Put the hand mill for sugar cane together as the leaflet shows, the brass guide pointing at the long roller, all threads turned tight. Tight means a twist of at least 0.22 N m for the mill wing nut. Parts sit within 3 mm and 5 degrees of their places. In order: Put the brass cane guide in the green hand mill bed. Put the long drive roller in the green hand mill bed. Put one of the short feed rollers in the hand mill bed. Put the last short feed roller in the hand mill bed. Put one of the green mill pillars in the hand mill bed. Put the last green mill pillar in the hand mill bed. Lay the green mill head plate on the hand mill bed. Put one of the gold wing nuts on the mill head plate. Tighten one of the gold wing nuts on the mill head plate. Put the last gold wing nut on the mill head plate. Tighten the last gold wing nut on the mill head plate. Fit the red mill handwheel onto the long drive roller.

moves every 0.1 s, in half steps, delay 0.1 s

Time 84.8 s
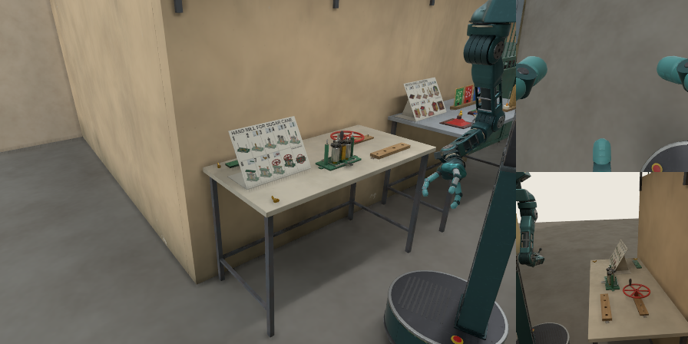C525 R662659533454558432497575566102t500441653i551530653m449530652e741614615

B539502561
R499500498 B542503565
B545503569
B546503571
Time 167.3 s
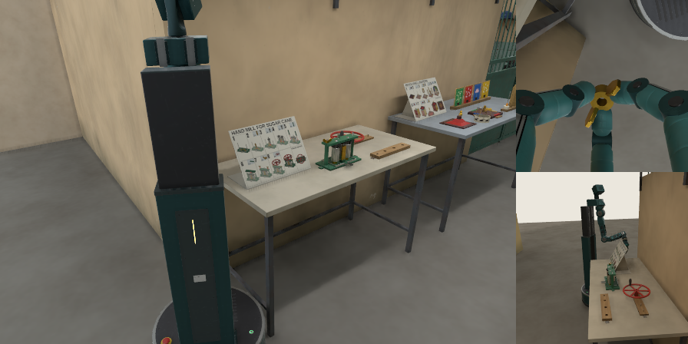C525 R417689664500600500428500430014t500484652i514508651m488507651e426648591

R500498500t501516492i487487491m509492495
R500486500t501516492i488486491m509492495e500486500
R498470501i488486491m509492494e500470500
R498458501i488486491m509492494e500460500
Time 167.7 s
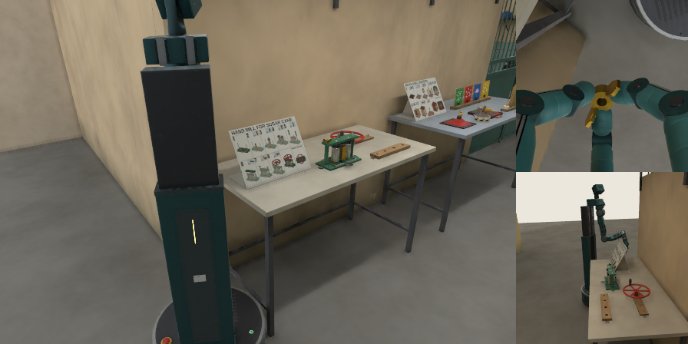C525 R417687664500600500428500430014t500484652i514508651m488507651e426647591

R500450500t501516491i488486491m509492494e499458503
R502450499t501516491i488486491m508492495e498458501
R500456500t501516491i488486491m508492495e500458500
R500458500t501516492i487486491m508492495e500458500
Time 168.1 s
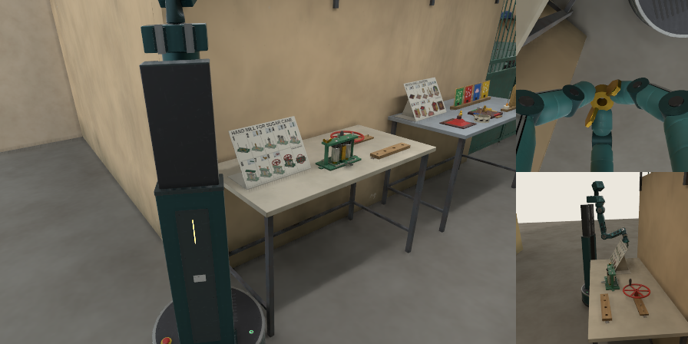C525 R417677664500600500428500430014t500485652i514508651m488507651e425638592

R500460500t501516492i487486491m508493495e500458500
R500458500t501516491i488486490m508493495e500458500
R500458500t501517491i488486491m508493495e500458500
R500458500t501517491i488486491m508493495e500458500
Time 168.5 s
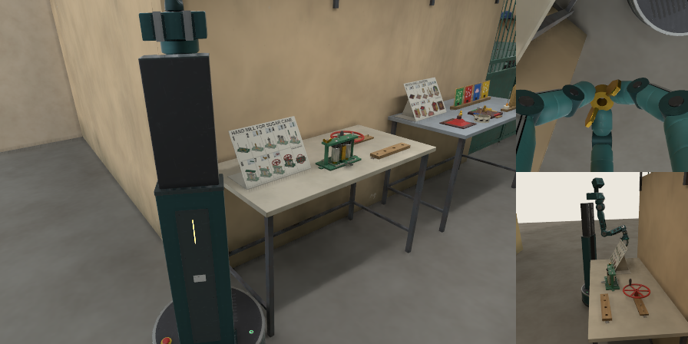C525 R417667664500600500428500430014t500485652i514508651m488507651e425629591

R500462500t501517491i488486491m508493495e499458498
R500470500t501517491i488485491m507493495e501458497
R500484500t501517491i488485491m507493495e501472497
Rt501517491i488485491m507493496
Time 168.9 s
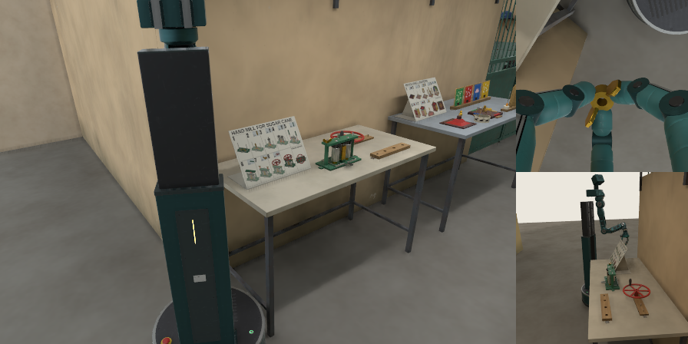C525 R417660664500600500428500430014t500485652i514508651m488507651e425620591

Rt501517491i488485491m507493496
Rt501517491i488485491m507493496
R500498500t501517491i488485491m507493496
Rt501517491i488485491m507493496
Rt501517491i488485491m507493496 B498500497
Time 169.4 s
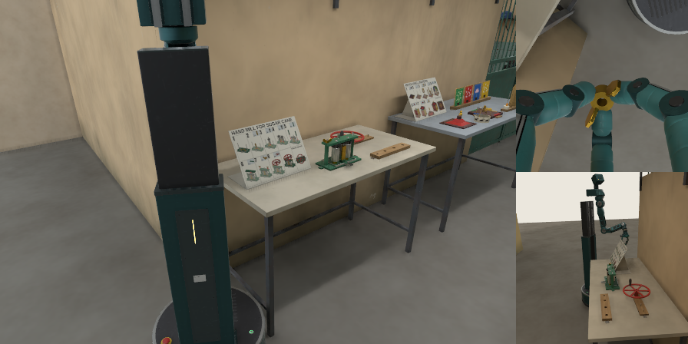C525 R417660664500600500428500430014t500485652i514508651m488507651e426619591

Rt501517491i488485491m507493496 B493500489
Rt501517491i488485491m507493496 B486500478
Rt501517491i488485491m507493496 B479501466
Rt501517491i488485491m507493496 B472501456
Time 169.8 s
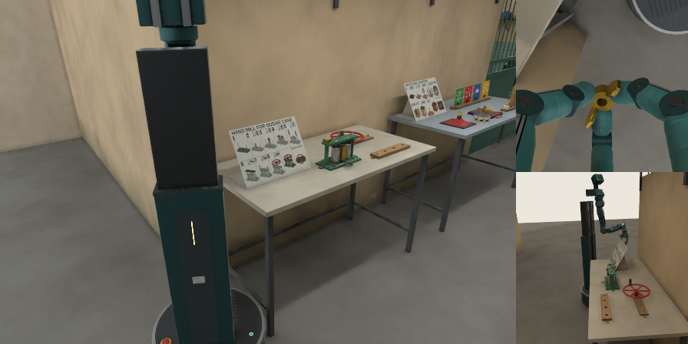C525 R420660662500600500426500432014t500485652i514508651m488507651e427619588

R504496495t501517491i488485491m507493496 B466502447
R503498496t501518491i488485491m507493496 B461502439
Rt501518491i488485491m506493496 B457503433
Rt501518491i488485491m506493496 B454503427
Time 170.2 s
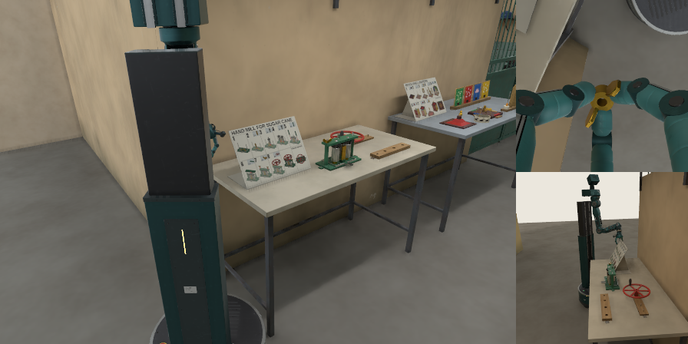C525 R436660648499600500417500444014t500485652i514508651m488507651e432619575

R499498498t501518490i488485491m506493496 B451504423
Rt501518490i488485491m506493496 B449504421
Rt501517490i488485491m506492496 B448504421
Rt501517491i488485491m506492496 B449504422
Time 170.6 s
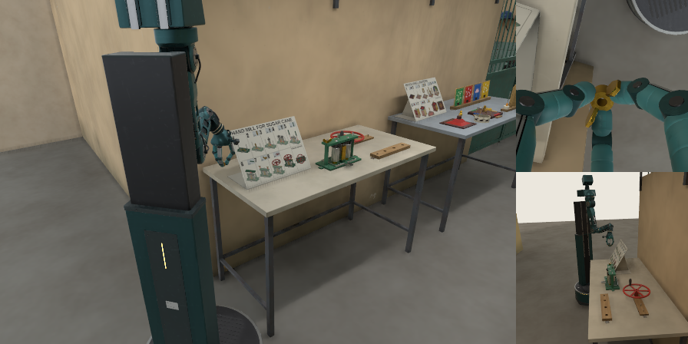C525 R456660623499600500406499465014t500485652i514508651m487507651e435619553

Rt501517491i488485491m506492496 B450504423
Rt501517491i488485491m506492496 B452504427
Rt501517491i488485491m506492496 B456503433
Rt501517491i488485491m506492496 B460503440
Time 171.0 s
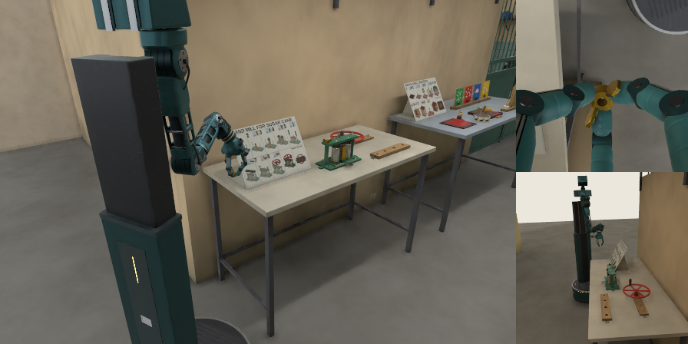C525 R470660594499600500401499488014t500485652i514508651m488507651e433619531

Rt501517491i488485491m506492496 B465502447
Rt501517491i488485491m506492496 B471502456
R500502504t501517490i488485491m506492496 B477502465
R500502504t501517490i488485491m506492496 B483501476
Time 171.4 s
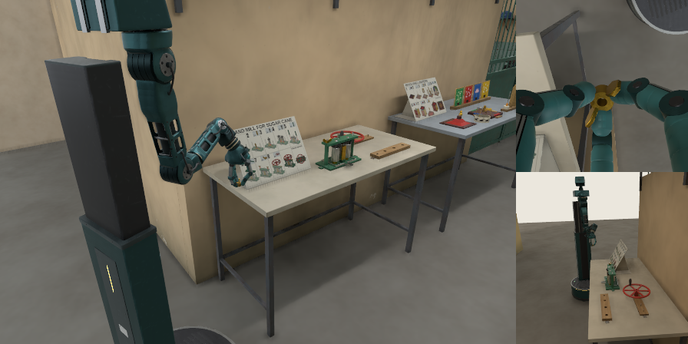C525 R475660571500600501400500504014t500485652i514508651m488507651e429619516

Rt501517490i488485491m506492496 B491501488
R500500504t501517491i488485491m506492496 B498501493
Rt501517491i488485491m505492496 B506501488
Rt501517491i488485491m505492496 B515501476
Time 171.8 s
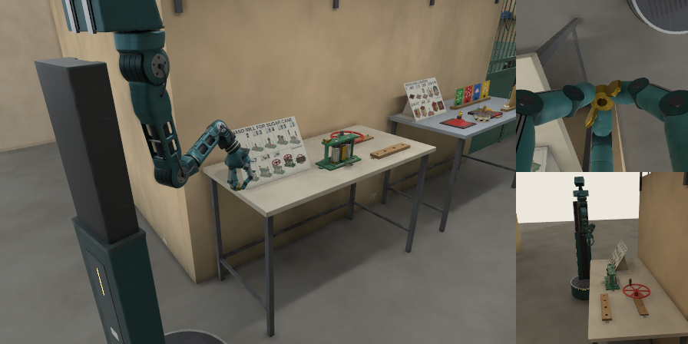C525 R475660565500600501400500509014t500485652i514508651m488507651e427619511

Rt501517491i488485491m505492496 B524500461
R505502502t501517491i488485491m505492497 B532499447
R507502501t501517491i488485491m505492497 B539498437
Rt501517491i488485491m505492497 B544498430
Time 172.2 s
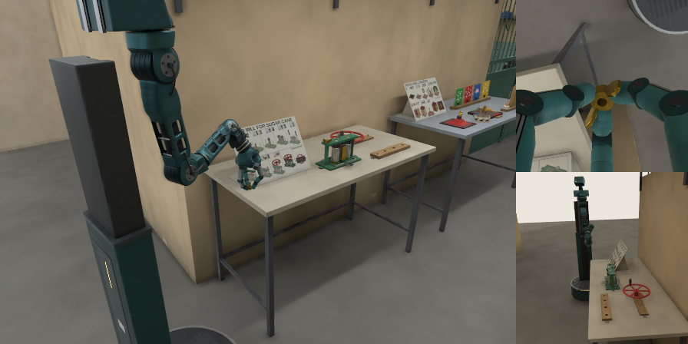C525 R489660565500600500402500518014t500485652i514508651m487507651e435619516

Rt501518491i488485491m506492496 B547497424
Rt501518491i487485491m506491496 B550496419
R501500497t501519490i487484490m507491495 B551496418
Rt501519490i487484490m507491495 B550496421
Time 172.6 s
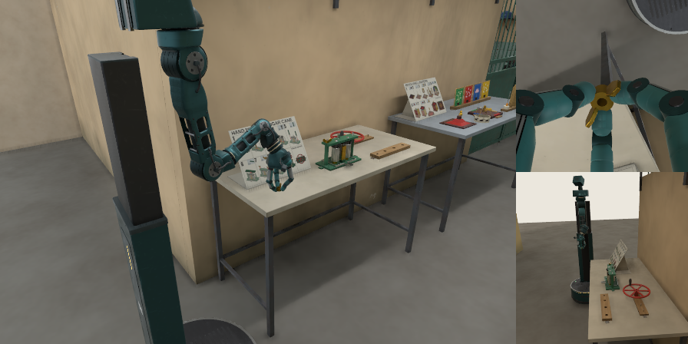C525 R519660560500600500408500538014t500485652i514508651m487507651e456619523

Rt501519490i487484490m507491495 B548496425
Rt501518490i487484490m507491496 B544496432
Rt501518490i487484490m506491496 B539497441
Rt501518490i487484490m506491496 B532497452
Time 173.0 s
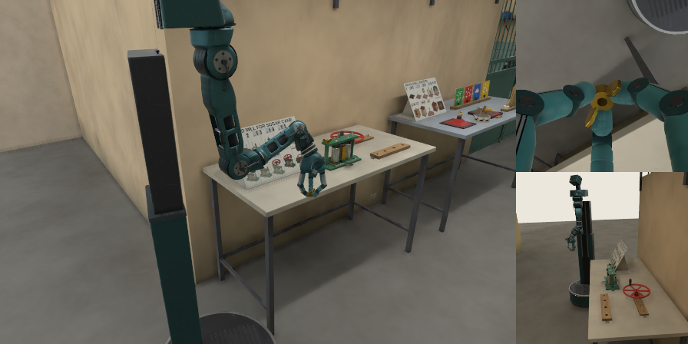C525 R548660547500600500418499558014t500485652i514508651m488507651e478619525

R496498500t501519490i487484490m506491496 B524498464
Rt501519490i487484490m506491496 B515498478
R494498501499500498500t501518490i487484490m506491495 B507499492
Rt501518490i487484490m506491495
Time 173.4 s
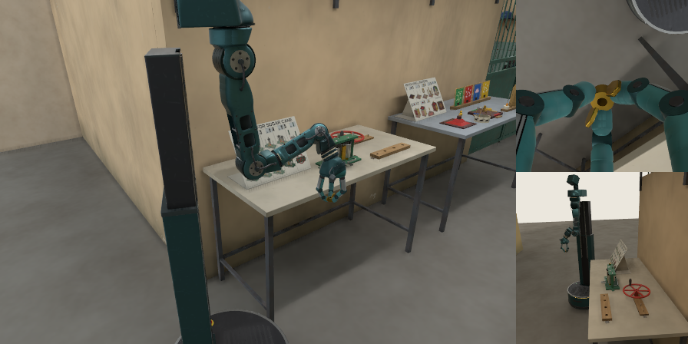C525 R562660538499600501426499567014t500485652i514508651m488507652e490619524

Rt501518490i487484490m506491495 B501499500
R498498501t501519490i487484490m506491496 B502499497
Rt501519490i487484490m506491496 B503499495
Rt501518490i487484490m506491496 B504499494
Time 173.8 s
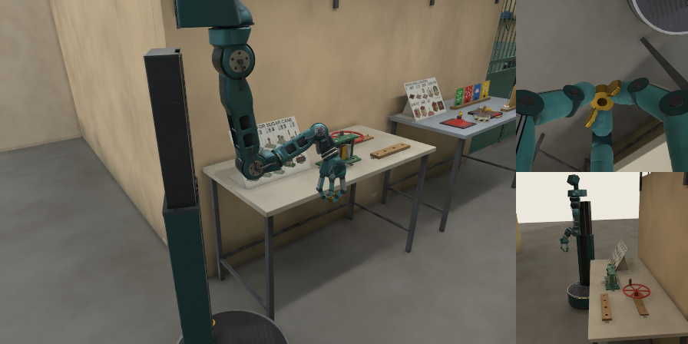C525 R562660538500600500426500567014t500485652i514508651m488507651e490619524

Rt501518490i487484490m506491496 B505499492
Rt501518490i487484490m506491496 B506499491
Rt501519490i487484490m506491496 B506499491
Rt501519490i487484490m506491496 B507499490
